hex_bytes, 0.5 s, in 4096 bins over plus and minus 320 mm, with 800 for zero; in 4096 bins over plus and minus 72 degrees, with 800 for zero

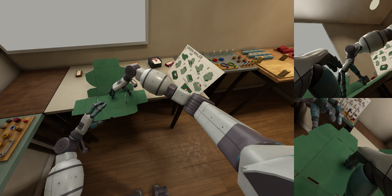R -209 598 531, -4 99 11, -98 -1 -21, 119, tips 22 -12 151, 30 130 154, 6 130 154. L -298 579 349, 47 41 78, -21 91 -35, 119, tips 21 13 152, 30 -130 153, 6 -130 154. Base. Head -10 50. Camera 618, 0 77 64, 100 0 0

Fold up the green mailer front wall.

8008008008008008001B08008008008008008008008008008077757D27107877C028D8027CD8057FF86B80480184F801800800800800800
